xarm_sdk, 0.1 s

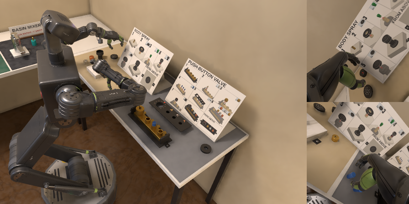R 319 159 73, 1 0 -100, 93 38 1, 50, tips 15 14 124, 24 79 125, 6 79 125, -10 40 66, -21 40 59. L 416 481 164, 31 22 -93, -95 5 -30, 56, tips 15 -11 124, 24 -82 125, 6 -83 125, -10 -40 66, -22 -39 60. Base. Camera 38 -1032 1037, 32 68 -66, 93 -36 8
right.set_servo_cartesian([318.8, 158.7, 72.5, 179.3, 0.2, 112.2])
right.set_gripper_position(444)
right.move_thumb(14.5, 14.1, 124.2)
right.move_index(24.0, 79.3, 125.2)
right.move_middle(5.8, 79.2, 125.1)
right.move_ring(-9.7, 40.1, 66.0)
right.move_little(-21.2, 39.5, 59.3)
left.set_servo_cartesian([416.2, 480.9, 163.8, -161.8, 12.8, -88.6])
left.set_gripper_position(496)
left.move_thumb(15.0, -11.2, 124.4)
left.move_index(23.6, -81.9, 125.4)
left.move_middle(6.0, -82.5, 125.4)
left.move_ring(-10.1, -40.2, 66.4)
left.move_little(-21.5, -39.0, 59.6)
base.move(0.0, 0.0, 0.0)

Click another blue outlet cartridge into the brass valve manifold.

right.set_servo_cartesian([319.1, 158.3, 60.6, 179.3, 0.2, 112.2])
right.set_gripper_position(382)
right.move_thumb(14.5, 20.1, 124.2)
right.move_index(24.0, 73.3, 125.2)
right.move_middle(5.8, 73.2, 125.1)
right.move_ring(-9.8, 40.0, 66.0)
right.move_little(-21.7, 39.5, 58.6)
left.set_servo_cartesian([416.2, 481.4, 163.5, -161.8, 12.7, -88.5])
left.set_gripper_position(498)
left.move_thumb(15.1, -11.0, 124.4)
left.move_index(23.6, -82.0, 125.4)
left.move_middle(6.8, -82.6, 125.4)
left.move_ring(-10.1, -40.3, 66.7)
left.move_little(-20.7, -38.8, 59.4)
base.move(0.1, 0.0, 0.0)
